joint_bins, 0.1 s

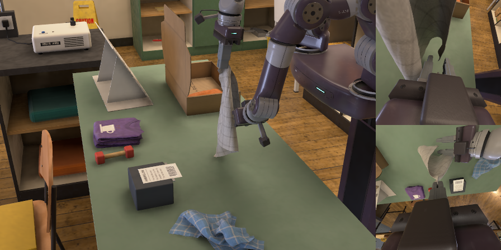R joints -24 13 11 103 -4 47 -157, 425 -40 340, 11 0 -99, -5 100 -1, 2. L joints -6 22 61 85 86 52 -165, 367 -18 147, -1 -79 -62, -100 1 0, 28. Torso joints 810. Base. Camera 847 1189 815, -22 -86 -47, -97 25 -1

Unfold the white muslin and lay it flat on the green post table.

128 128 128 128 128 128 128 1 128 128 128 128 128 128 128 77 128 128 128 128
